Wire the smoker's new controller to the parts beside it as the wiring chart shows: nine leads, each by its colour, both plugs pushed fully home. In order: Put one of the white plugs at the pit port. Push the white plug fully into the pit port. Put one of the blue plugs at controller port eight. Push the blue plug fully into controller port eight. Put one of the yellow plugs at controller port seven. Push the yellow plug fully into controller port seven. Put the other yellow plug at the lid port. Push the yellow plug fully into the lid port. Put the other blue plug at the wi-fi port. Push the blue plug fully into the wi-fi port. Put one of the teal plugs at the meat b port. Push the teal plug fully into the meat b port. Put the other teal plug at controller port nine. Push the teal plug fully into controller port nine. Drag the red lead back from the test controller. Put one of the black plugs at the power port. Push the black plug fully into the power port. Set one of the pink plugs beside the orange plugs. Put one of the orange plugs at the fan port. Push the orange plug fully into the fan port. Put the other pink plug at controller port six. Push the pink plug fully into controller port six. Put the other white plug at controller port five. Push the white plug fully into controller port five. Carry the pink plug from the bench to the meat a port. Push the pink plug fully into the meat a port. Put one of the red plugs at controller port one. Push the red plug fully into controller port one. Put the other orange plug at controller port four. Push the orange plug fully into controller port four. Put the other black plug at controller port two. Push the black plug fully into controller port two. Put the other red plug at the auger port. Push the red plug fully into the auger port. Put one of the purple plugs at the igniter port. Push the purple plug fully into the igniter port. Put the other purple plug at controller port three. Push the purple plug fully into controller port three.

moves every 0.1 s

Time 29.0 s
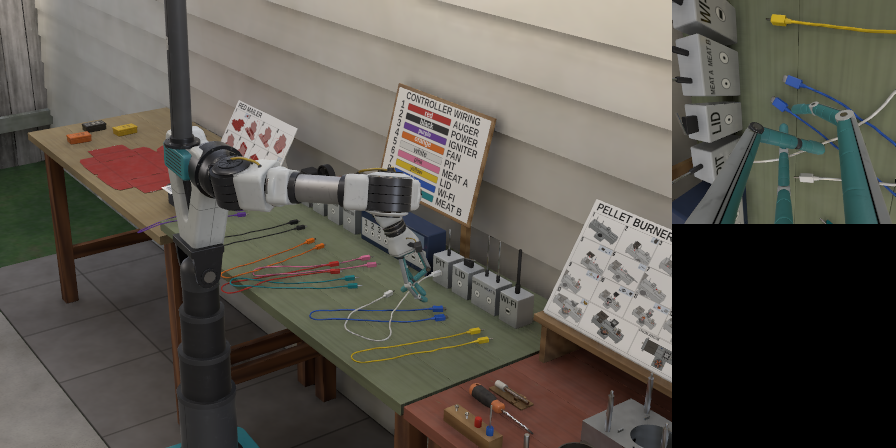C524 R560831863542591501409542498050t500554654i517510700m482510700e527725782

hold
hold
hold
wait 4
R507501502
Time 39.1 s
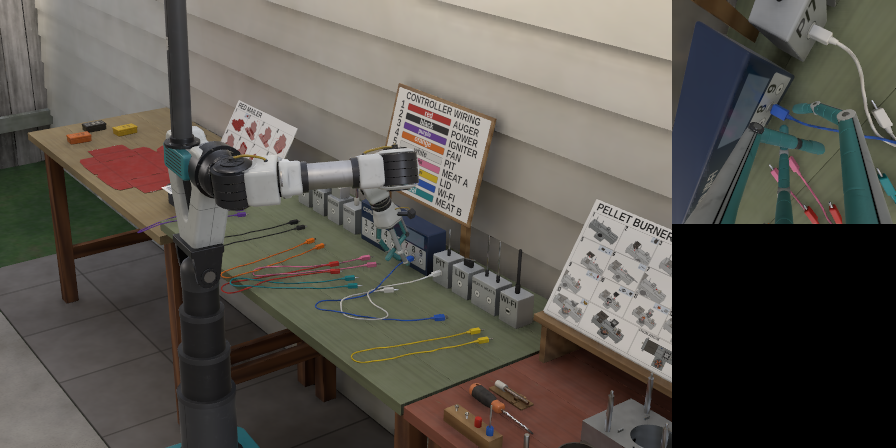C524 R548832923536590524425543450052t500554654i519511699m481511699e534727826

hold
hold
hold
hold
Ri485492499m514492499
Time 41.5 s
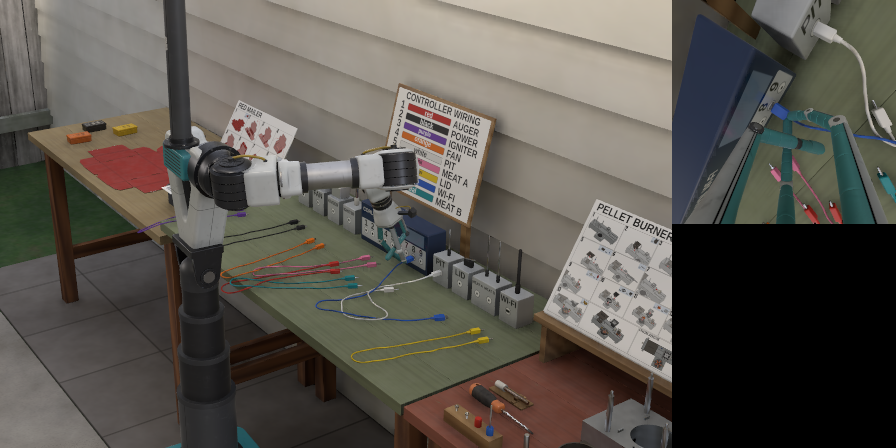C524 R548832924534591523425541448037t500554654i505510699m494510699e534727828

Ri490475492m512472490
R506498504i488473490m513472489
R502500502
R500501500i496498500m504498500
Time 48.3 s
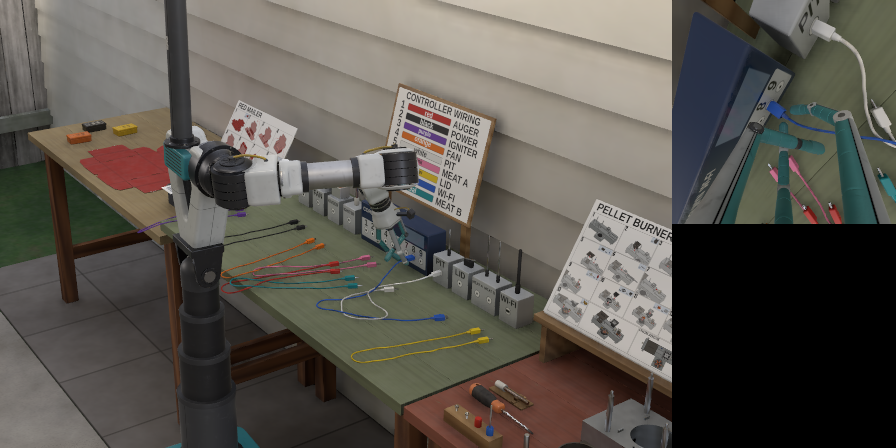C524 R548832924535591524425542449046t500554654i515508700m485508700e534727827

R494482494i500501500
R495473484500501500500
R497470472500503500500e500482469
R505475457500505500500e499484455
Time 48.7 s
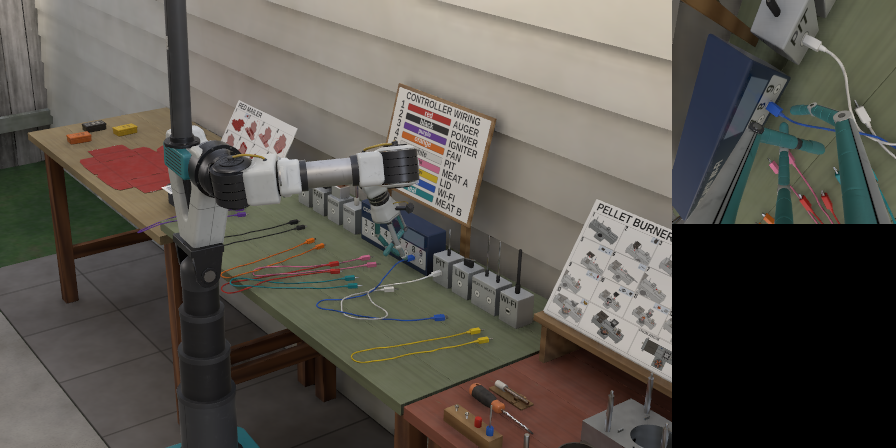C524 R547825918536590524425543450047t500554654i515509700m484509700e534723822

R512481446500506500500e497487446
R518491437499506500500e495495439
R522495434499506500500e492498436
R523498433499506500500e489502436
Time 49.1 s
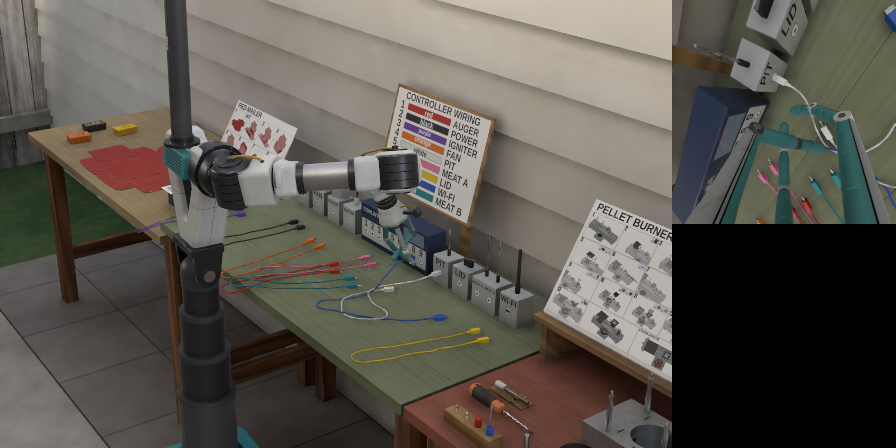C524 R553822899537590521422543455047t500554654i515509700m484509700e533720805

R523499433500506500500e485502434
R522500433500506500500e482504436
R523500434500506500500e479505437
R523500434499506500500e476506438
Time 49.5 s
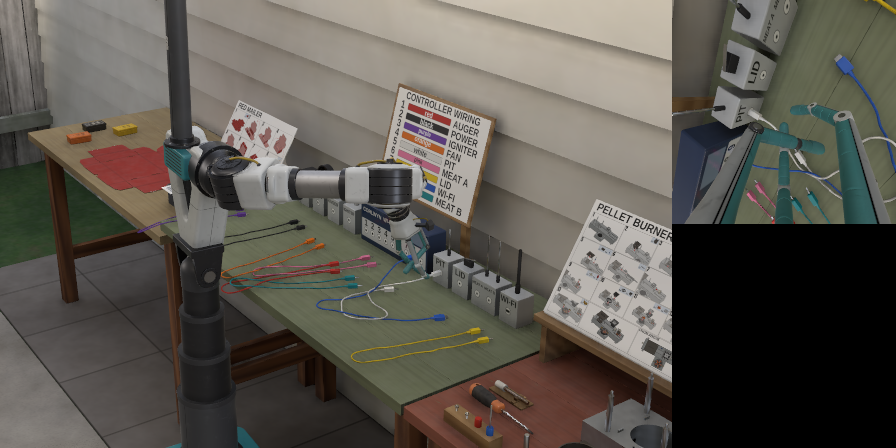C524 R561822878538590519419543460047t500554654i515509700m484509700e528721785

R524500433499506500500e473509440
R523500433499506500500e471511443
R523499434500506500500e469513446
R523500434500506500500e467511449
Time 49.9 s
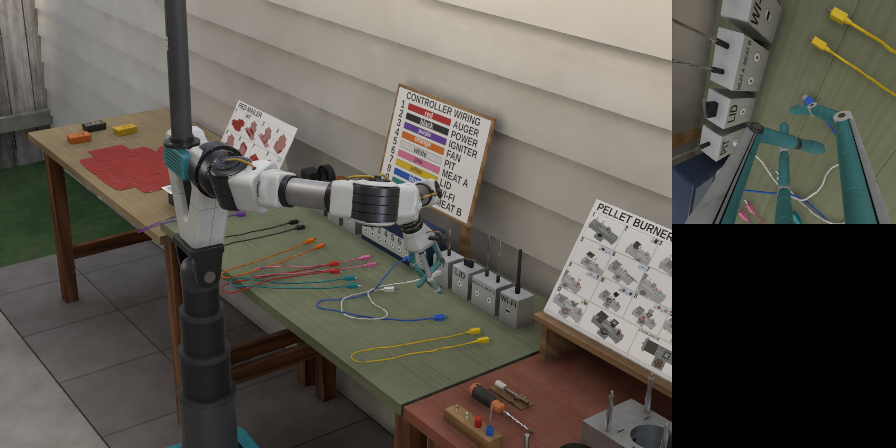C524 R569822857539591516416542465047t500554654i515509700m484509700e520724767

R523501434500506500500
R523504434499506500500
R523508438499506500500
R522515451
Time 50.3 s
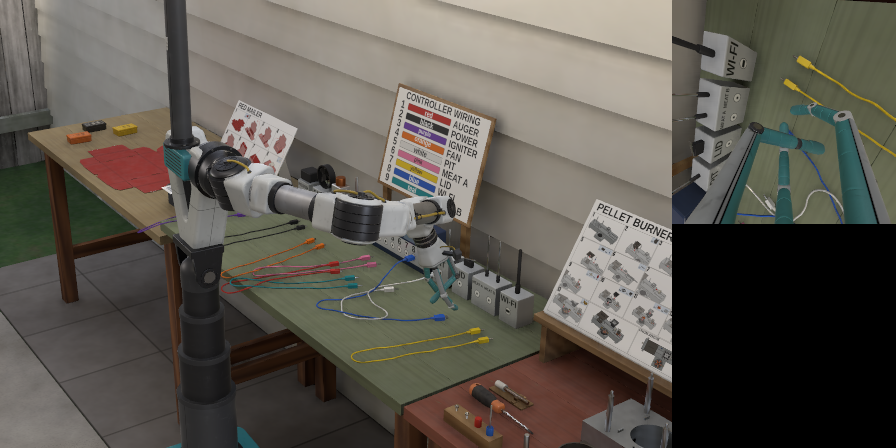C524 R577824837540591514414542470047t500554654i515509700m484509700e510727754

R520521466500503500500
R516522482
R512518493
R507511499
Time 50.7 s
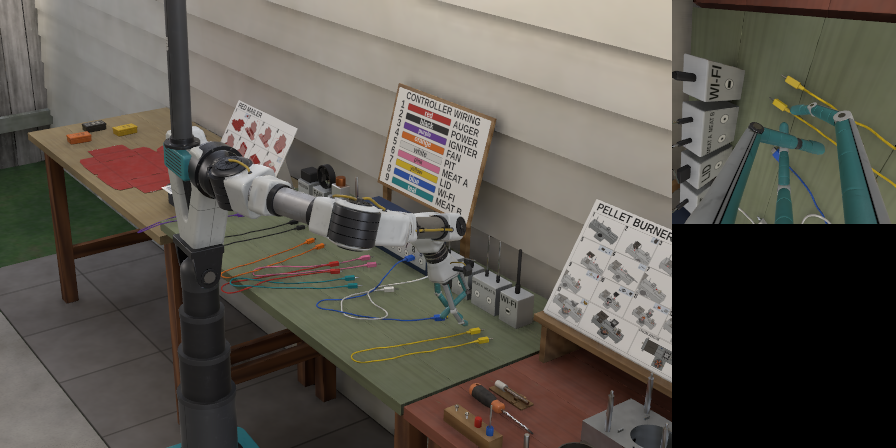C524 R582831830540591513414542472047t500554654i515509700m484509700e508730752

R503505501
hold
hold
hold
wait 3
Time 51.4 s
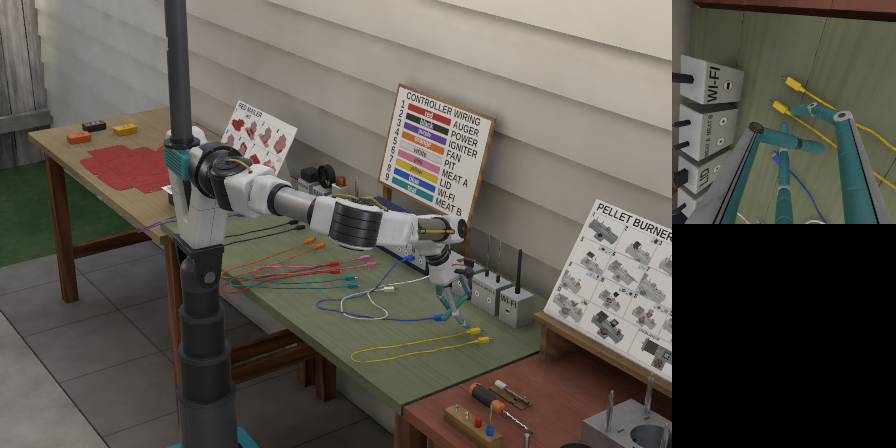C524 R583832830540591513414542472047t500554654i515509700m484509700e509730752

R506501504
R513505508
R517513509500499499500
R515519508
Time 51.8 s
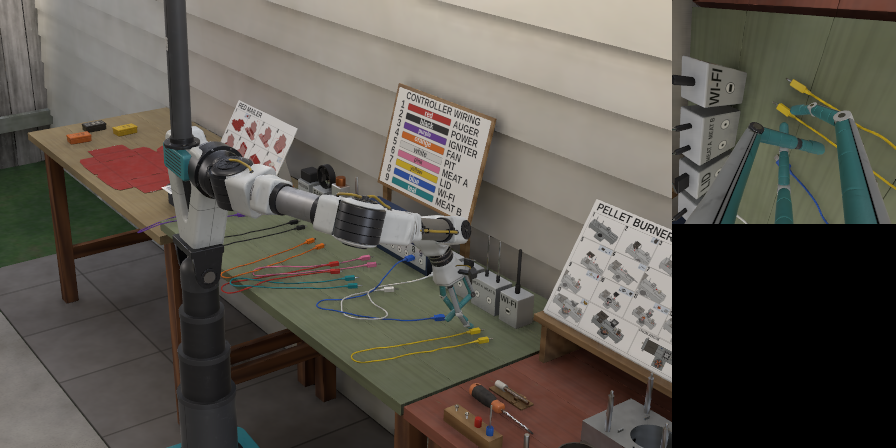C524 R586833832540591513414542472047t500554654i515509700m484509700e512730755

R508519505
R503515503
hold
R499503501
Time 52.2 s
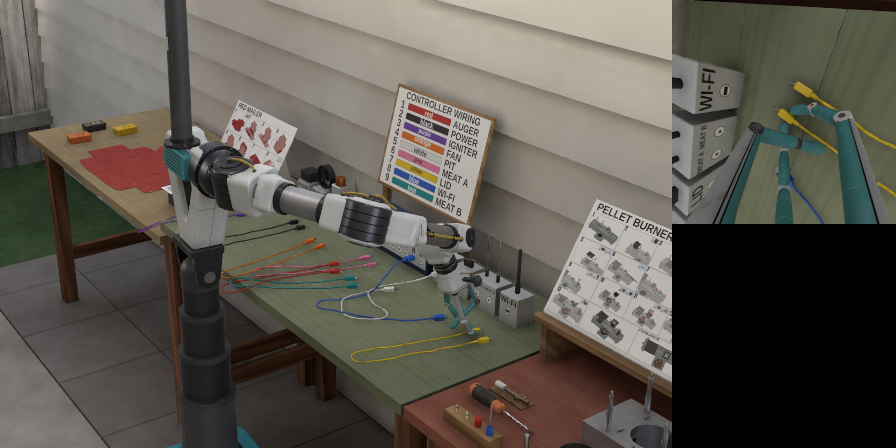C524 R589839833540591513414543471047t500554654i515509700m484509700e514731759

hold
hold
hold
Ri494496501m506496501
hold
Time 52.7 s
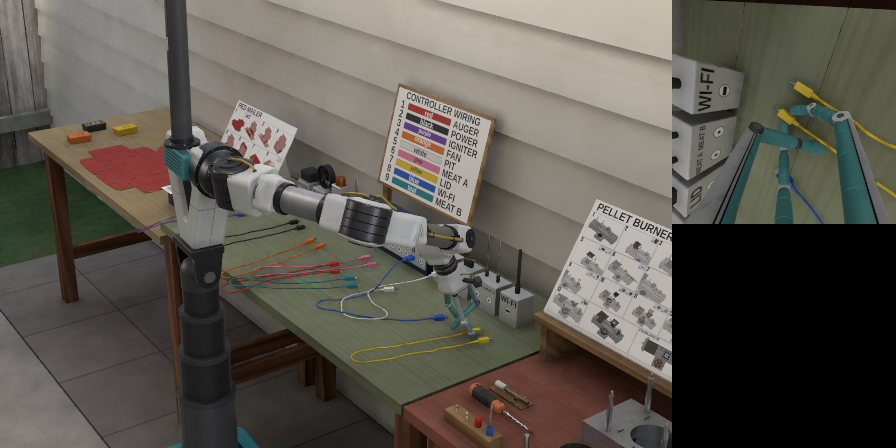C524 R589839833541590513414543471042t500554654i513507700m487507700e514731759

Ri493496500m507496500
Ri492496498m508496498
Ri489495497m511495497
Ri488496496m513496496
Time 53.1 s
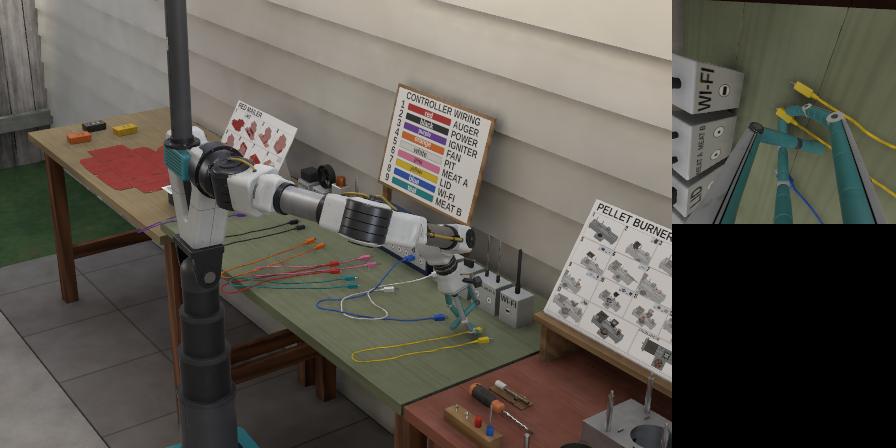C524 R589839833541590513414543471037t500554654i510503701m489503701e514731759

Ri486497495m514497495
Ri485500495m516500495
Ri483501495m517501495
hold
hold
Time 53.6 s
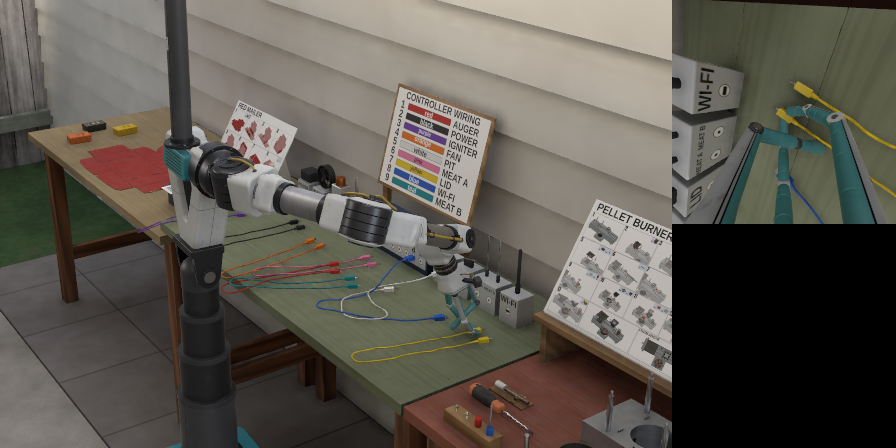C524 R589839833541590513414543471038t500554654i510505701m490505701e514731759

R496489500
R494479500
R489465503500499500500
R484456508499498500500
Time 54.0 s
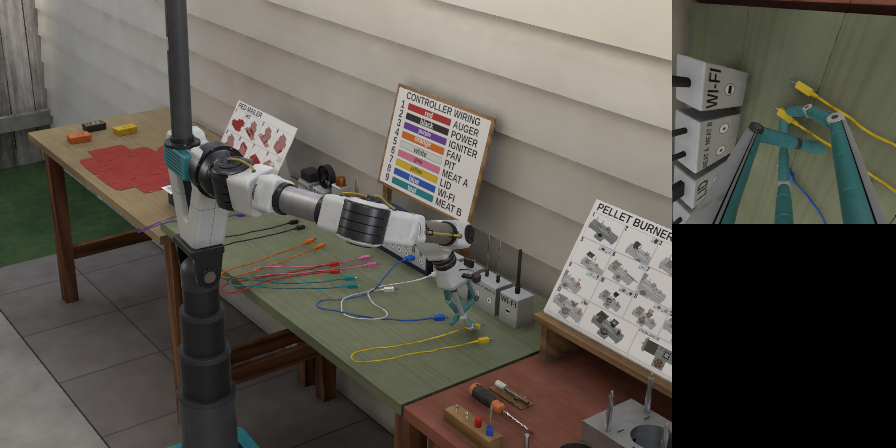C524 R588835833541590513414543471038t500554654i510505701m490505701e513730757

R475456523499496500500
R468461537499496500500e503488505
R462475551500495500500e513488517
R459486560500495501500e521488528
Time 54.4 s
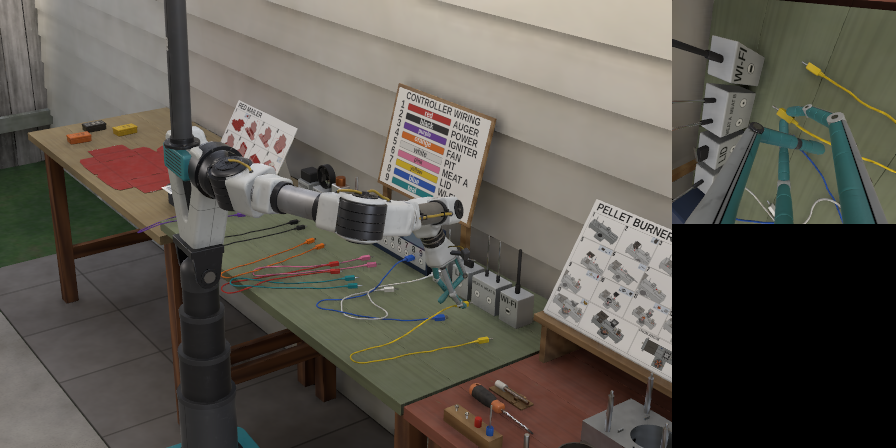C524 R579823842540590515416543468038t500554654i510505701m490505701e513727757

R458495564500495501500e525490535
R458498566500495501500e528491543
R458500566500495500500e528493547
R458500567500494500500e527493550
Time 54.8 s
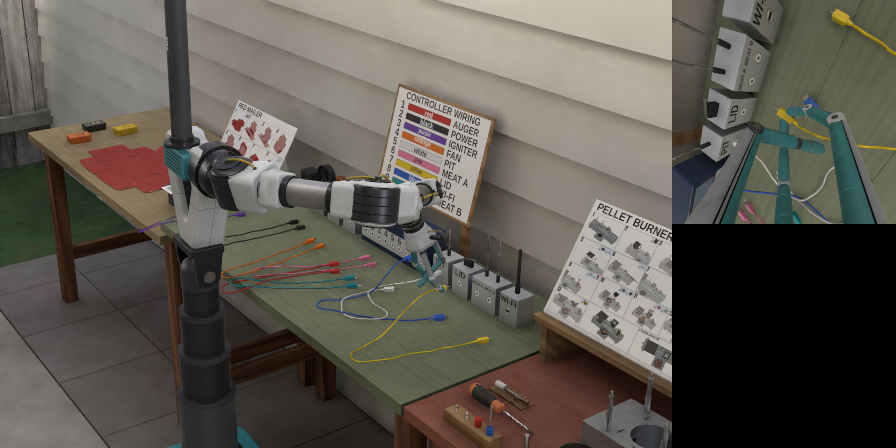C524 R567822862539591517417542463038t500554654i510505701m490505701e521724770

R458500566500494500500e525494553
R458500566500494500500e524496558
R458500566500495500500e521495559
R458500566500495500500e519498563
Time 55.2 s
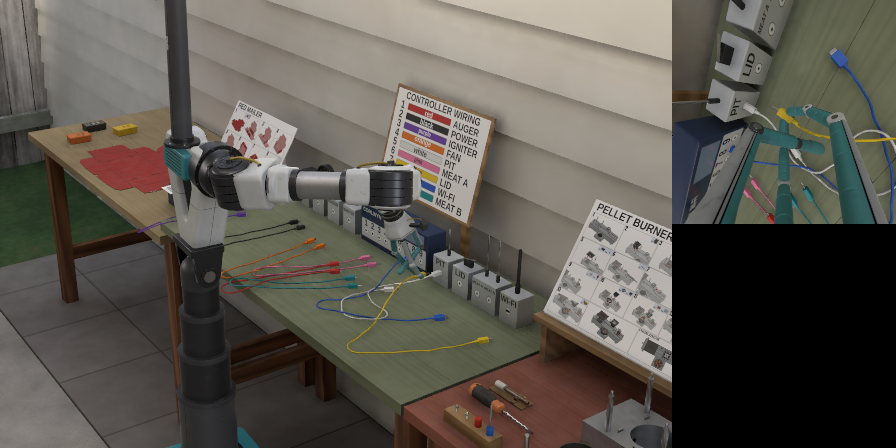C524 R554822883538591519420542458038t500554654i510505701m490506701e529721788

R458501566501495500500e515498566
R459499567501494500500e512502565
R458501566501494500500e508502567
R460502566500494500500
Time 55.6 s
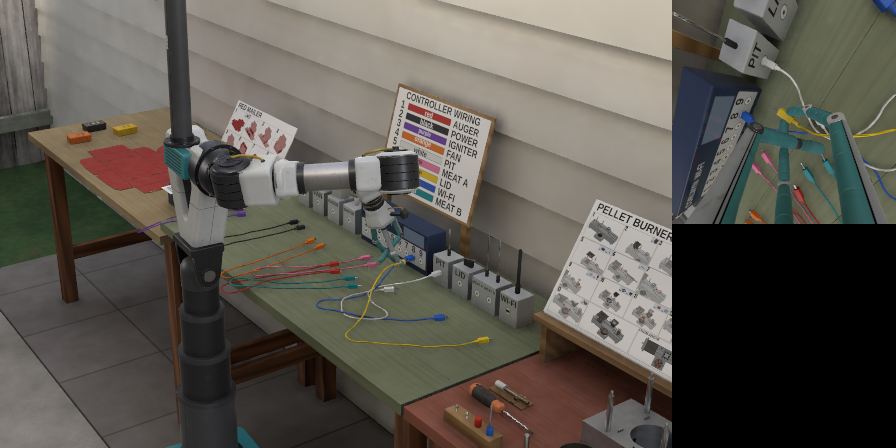C524 R542823904537591521422542454038t500554654i510505701m490506701e534721809

R470509563500495501500
R484515559500495500500
R502520549
R515522536
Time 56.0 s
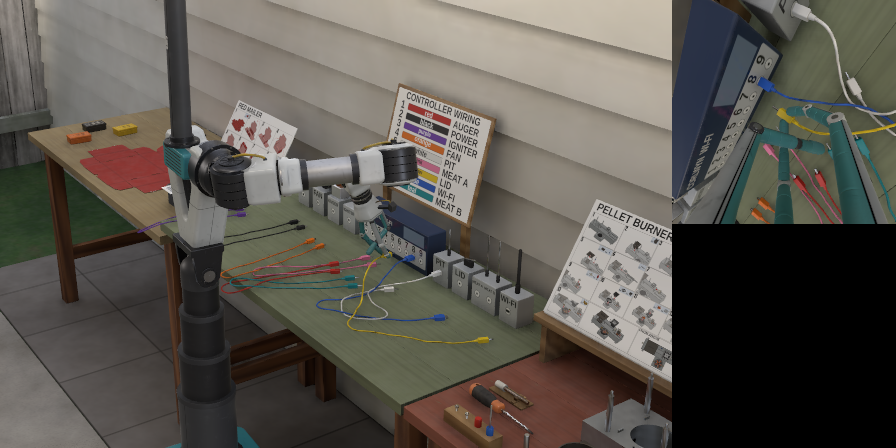C524 R535827923535591523424542449038t500554654i510505701m490506701e534725829

R521517524501499500500
R519510516e499509509
R512504509
hold
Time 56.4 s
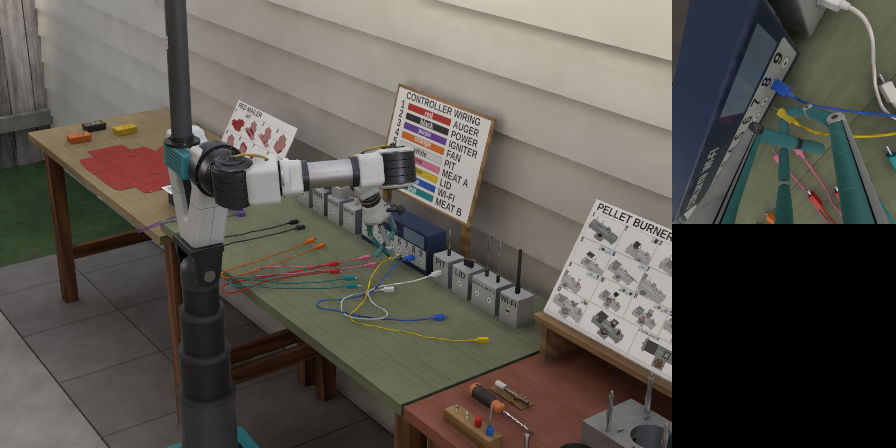C524 R541832929535591523425542449038t500554654i510505701m490506701e533728833

hold
hold
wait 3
R501498502500501500500
R503498505500503499500
